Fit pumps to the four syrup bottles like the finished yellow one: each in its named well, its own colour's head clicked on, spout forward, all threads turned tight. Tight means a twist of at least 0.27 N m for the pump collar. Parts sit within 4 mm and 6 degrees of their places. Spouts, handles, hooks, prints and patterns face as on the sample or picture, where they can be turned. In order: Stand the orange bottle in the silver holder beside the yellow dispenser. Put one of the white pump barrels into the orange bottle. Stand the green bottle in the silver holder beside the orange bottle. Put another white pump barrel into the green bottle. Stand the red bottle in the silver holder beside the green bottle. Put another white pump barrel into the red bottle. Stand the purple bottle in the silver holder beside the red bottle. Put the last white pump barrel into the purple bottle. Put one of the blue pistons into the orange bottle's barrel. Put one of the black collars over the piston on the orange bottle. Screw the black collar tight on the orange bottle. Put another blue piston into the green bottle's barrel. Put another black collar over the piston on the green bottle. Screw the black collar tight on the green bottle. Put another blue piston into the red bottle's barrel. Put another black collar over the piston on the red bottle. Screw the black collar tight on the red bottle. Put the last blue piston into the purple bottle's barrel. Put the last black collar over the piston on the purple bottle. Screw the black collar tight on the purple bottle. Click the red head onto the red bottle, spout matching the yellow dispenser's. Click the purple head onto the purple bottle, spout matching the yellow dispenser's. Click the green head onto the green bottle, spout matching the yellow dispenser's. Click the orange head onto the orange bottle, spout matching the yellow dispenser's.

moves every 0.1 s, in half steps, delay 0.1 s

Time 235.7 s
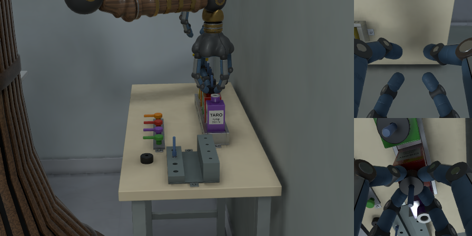C519 R524623674500600500548500412030t500473678i524499678m501523678r474500678e432542625 L516600788499600500427500568049t500535678i535500678m500465678r465501678e418545756

R497498497500544500500
R499498499500544500500
R499498499500546500500i480505489m494480489r520496489
R496498498500542500500t501514493i479506489r519494490
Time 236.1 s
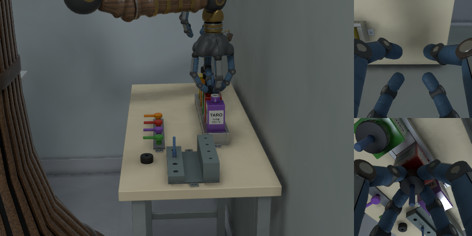C519 R525623674500600500516500401030t500473678i525497678m504523678r476503678e431542626 L516600788499600500427500568049t500535678i535500678m500465678r465501678e418545756

R496498498500530500500t501514493i479508489m491480489r518493490
R497498497500494500500
Rt501514493i479510489m489480489r517490490
Rt501514493m489480489
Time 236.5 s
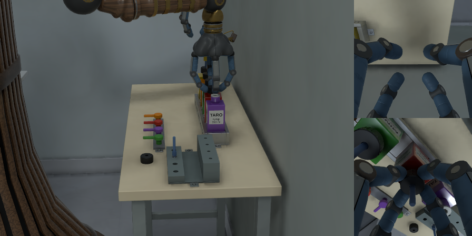C519 R525623674501600500508500400030t500473678i525498678m504523678r476502678e431542627 L516600788499600500427500568049t500535678i535500678m500465678r465501678e418545756

Rt501514493r518491490
Rt501514492i479509488
R496498498500506500500t501517491i474509485m490476486r522491487
R496498498500520500500t502519490i472509484m490474485r524491486
R497498497500532500500t502519490i471510483m490473484r525490485
